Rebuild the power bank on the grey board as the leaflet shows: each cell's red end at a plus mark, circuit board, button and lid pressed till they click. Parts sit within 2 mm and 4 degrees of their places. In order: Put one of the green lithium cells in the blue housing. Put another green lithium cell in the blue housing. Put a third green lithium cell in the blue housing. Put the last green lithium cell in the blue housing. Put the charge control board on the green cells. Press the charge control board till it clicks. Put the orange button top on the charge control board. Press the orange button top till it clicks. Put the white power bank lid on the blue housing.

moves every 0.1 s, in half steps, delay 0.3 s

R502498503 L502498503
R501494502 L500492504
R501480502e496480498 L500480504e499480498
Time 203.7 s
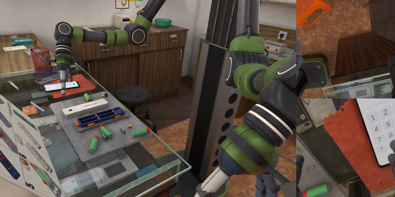C528 R412605482498600498482502598126t500425646i512574647m488574647e488555539 L541576312497600493404495472126t500575645i512426647m488426647e576548402

R499462503e496462498 L499460503e499462498
R500444504e496446498 L501442502e498446497
R500434504e496442498 L502432503e498440497
R502434503e496442498 L502434503e498440497
R502438503e496442498 L502438503e498442497
R501444502e496442498 L501444502e499444498
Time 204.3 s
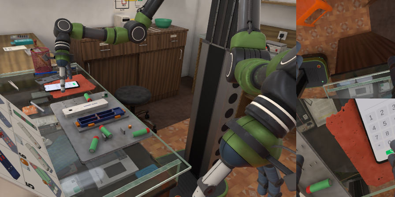C528 R412600482498600498482502598126t500425646i512574647m488574647e488551539 L541571312497600493404495472126t500575645i512426647m488426647e576543402

R501448502e496444498 L499446503e497444499
R501452502e497444499 L499450503e498446501
R502462503e497448499 L500460504e499452503
hold
hold
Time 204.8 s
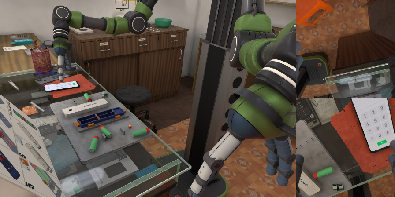C528 R412588482498600498482502598126t500425646i512574647m488574647e488539539 L541558312497600493404495472126t500575645i512426647m488426647e576532401

L502496503
hold
hold
B500497500
B500487500
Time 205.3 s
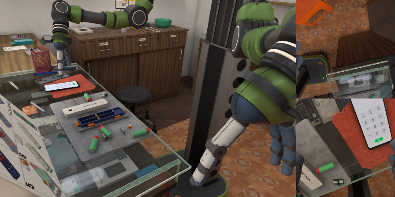C528 R412583482498600498482502598126t500425646i512574647m488574647e488533539 L541554312497600493404495472126t500575645i512426647m488426647e576526402

B500473500
R497500511 B500466500
B500472500
B500486499
hold
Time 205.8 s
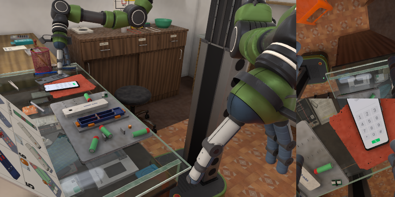C528 R411583485498600498482501598126t500425646i512574647m488574647e486533543 L540555315496600494404495472126t500575645i512426647m488426647e573526407

hold
hold
hold
hold
hold
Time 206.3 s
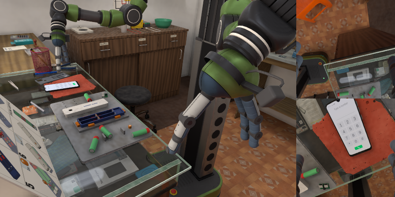C528 R406583495498600497483502598126t500425646i512574647m488574647e482533550 L534553325497600493404495472126t500575645i512426647m488426647e570526413

hold
hold
hold
hold
hold
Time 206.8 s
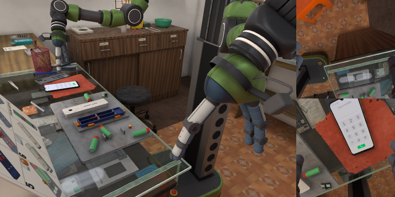C528 R406583494498600497483502598126t500425646i512574647m488574647e482533550 L535553324497600493404495472126t500575645i512426647m488426647e570526413

hold
L498498520492502502500t500495500i500505500m500505500
L494504536483506506500t500488500i500512500m500512500
L490520567466514509500t500488500i500512500m500512500
L487530593450522514500t500489500i500511500m500511500
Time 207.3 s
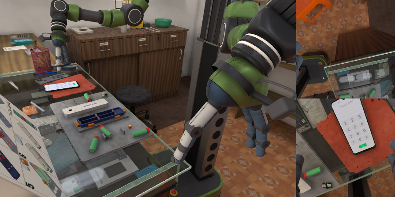C528 R407583492498600498482502598126t500425646i512574647m488574647e482533550 L536554323496600494404495472126t500575645i512426647m488426647e570526413

L483542621440532513500t500489500i500511500m500511500
L481544636439540512500t500489500i500511500m500511500
L477546646449548501500t500489500i500511500m500511500
L475548647461554494500t500489500i500511500m500511500
L473550643473562483500t500489500i500511500m500511500
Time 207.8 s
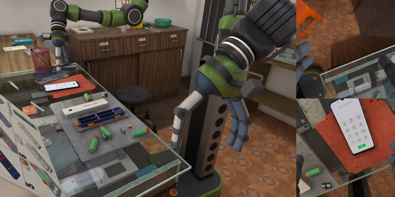C528 R406583493498600498482502598126t500425646i512574647m488574647e482533550 L533558335488595470403483485098t500558646i512443647m488443647e573540433

L474552641484568477500t500489500i500511500m500511500
L473552639489570474500t500493499i500506499m500506499
L475552640492572472500t500498500i500502500m500502500
L475552640493570474500t500492498i500506499m500506499
L475552640497566476500t500499500i500501500m500501500
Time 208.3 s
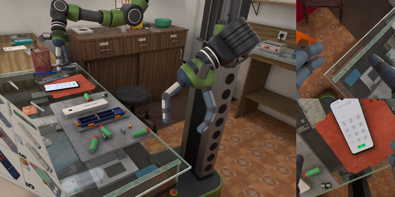C528 R406583493498600498482502598126t500425646i512574647m488574647e482533550 L527568364477585452404490528064t500541646i512460647m488460647e579550465

L475554640500558481500
L474556638504550483500
L476552630506542487500
L480546616508534490500
L486536588507526493500
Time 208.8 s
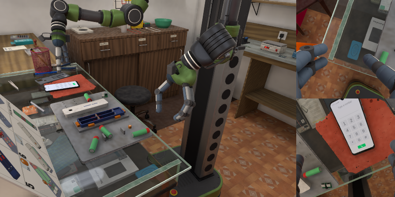C528 R406583493498600498482502598126t500425646i512574647m488574647e482533550 L521579392472587460427507568054t500536645i512465646m488465646e583550479

L491526562507518496500
L496514535
hold
hold
hold
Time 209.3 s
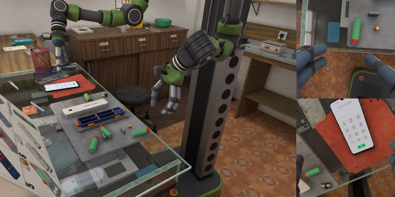C528 R406583493498600498482502598126t500425646i512574647m488574647e482533550 L517588414470591471446509584056t500537645i512464646m488464646e589549488

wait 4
L502498503
hold
hold
L503498501
hold
hold
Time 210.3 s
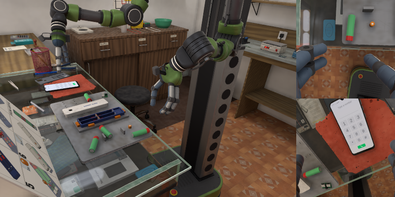C528 R406583493498600498482502598126t500425646i512574647m488574647e482533550 L516589416470591472448508585056t500537645i512464646m488464646e590549488

L492500495499496503500t500498500i500501500m500501500
L480502491500492507500t500492499i500506500m500506500
L457506480501484513500t500497500i500502500m500502500
L434510470505474520500t500491498i500508499m500508499
L411516458511458526500t500502500i500499500m500499500
L395520452518442533500i500499500m500499500
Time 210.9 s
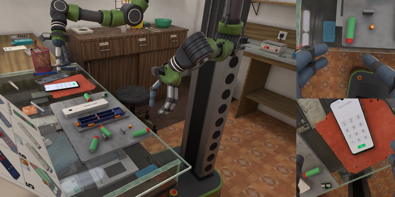C528 R406583493498600498482502598126t500425646i512574647m488574647e482533550 L514589415468591472445507583049t500532645i512467646m488467646e590549488

L385522446526428538500t500505501
L383524443531422539500
L383526443535422537500
L384528445534426533500
L391526449531438523500
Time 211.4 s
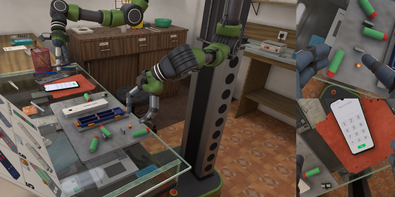C528 R406583493498600498482502598126t500425646i512574647m488574647e482533550 L495593406462587469420486559049t500534645i512468646m488468646e586550481

L403524456527452517500
L428516467518468510500
L451512478512480504500
L475504490
hold
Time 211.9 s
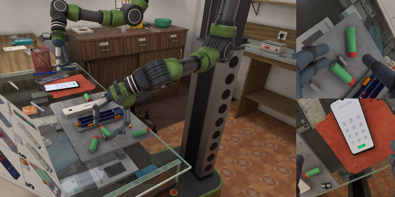C528 R406583493498600498482502598126t500425646i512574647m488574647e482533550 L472599395460587470408462513050t500534645i512467646m488467646e575550469

L498498501
hold
hold
hold
L499502498506500494500t500495500i500504500m500504500
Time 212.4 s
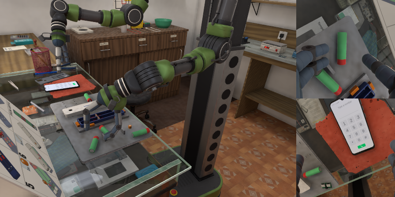C528 R406583493498600498482502598126t500425646i512574647m488574647e482533550 L468600393461588471408461506050t500534645i512467646m488467646e570549465

L496506498512500485500
L490514492523500469500t500495500i500504500m500504500
L485522488533500454500t500496500i500504500m500504500
L483532484539500445500i500502500m500502500
L483536484540498443500t500489497i500508498m500508498
L491534489529498459500t500497500i500502500m500502500
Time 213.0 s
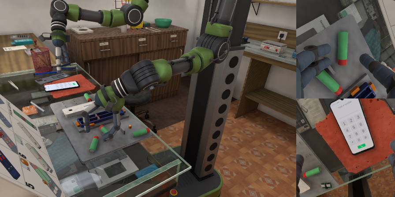C528 R406583493498600498482502598126t500425646i512574647m488574647e482533550 L467601392467591476406467504042t500530645i512471646m488471646e567548462

L497526495516498476500t500492498i500507499m500507499
L503516501t500505501i500498501m500498501
L504506502t500505501
hold
hold
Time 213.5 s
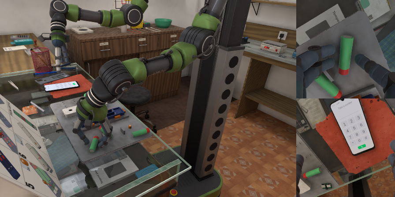C528 R406583493498600498482502598126t500425646i512574647m488574647e482533550 L464609390498600499400498499028t500522644i512477646m488477646e548540447

hold
hold
hold
L499496503500502500500t500497500i500503500m500504500
L500494504t500496500i500504500
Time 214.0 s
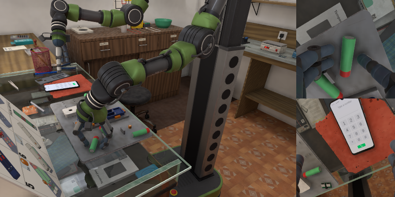C528 R407583493498600498482502598126t500425646i512574647m488574647e482533550 L465610390500600499400500499035t500526645i512475646m488475646e548539446

Lt500496500i500504500m500504500
Lt500496500i500504500m500504500
L501496502t500496500i500504500m500504500
Lt500496500i500504500m500504500
Lt500496500i500504500m500504500
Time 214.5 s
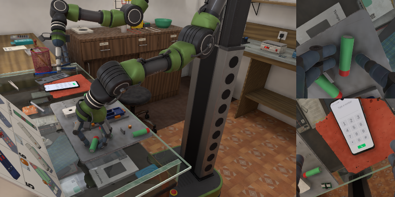C528 R406583493498600498482502598126t500425646i512574647m488574647e482533550 L464610390500600500400500500028t500523645i512478646m488478646e547539446

Lt500496500i500504500m500504500
Lt500496500i500504500m500504500
Lt500496500i500504500m500504500
Lt500498499i500502499m500502499
Lt500492497i500506498m500506498
